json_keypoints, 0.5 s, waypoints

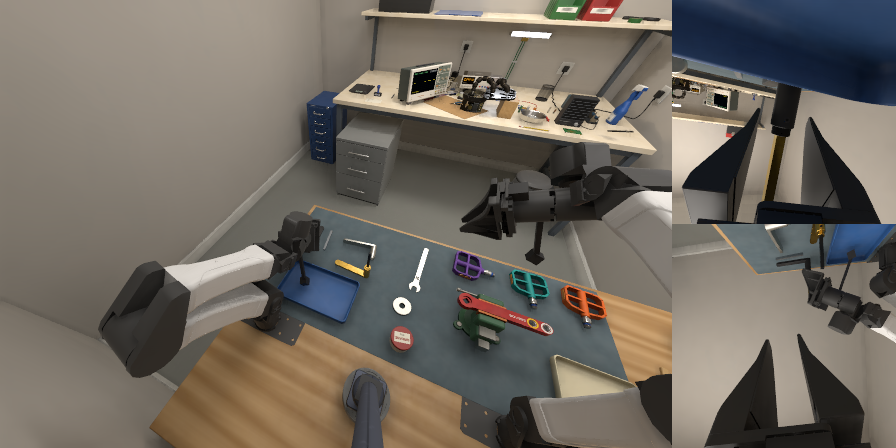R 355 -97 260, 9 86 -51, -99 4 -12, 26. L 320 307 47, 85 22 -48, -26 97 -1, 45. Camera -87 32 643, 62 27 -73, 40 -92 0
{"right": {"points": [344.2, -199.9, 321.2, 378.2, -98.2, 262.7, 332.4, -96.4, 257.2]}, "left": {"points": [218.2, 280.7, 104.6, 312.0, 338.4, 46.9, 328.7, 276.0, 47.9]}}

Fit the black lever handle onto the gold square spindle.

{"right": {"points": [344.2, -199.9, 321.3, 378.2, -98.2, 262.7, 332.4, -96.4, 257.3]}, "left": {"points": [194.2, 275.1, 226.2, 288.3, 333.0, 169.3, 304.8, 270.5, 169.8]}}
